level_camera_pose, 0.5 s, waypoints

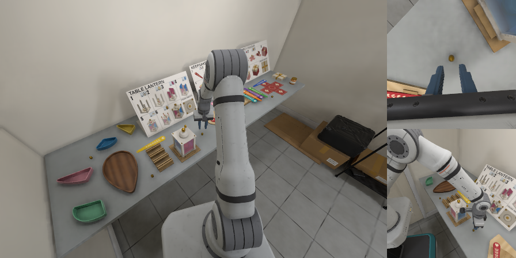R 57 663 636, 0 100 -1, -100 0 -9, 27. Base. Head -14 47. Camera 736, 0 73 68, 100 0 0
R514666409500600499400500491027 B500500500 E500500

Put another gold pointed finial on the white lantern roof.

R514681409500600500400500491027
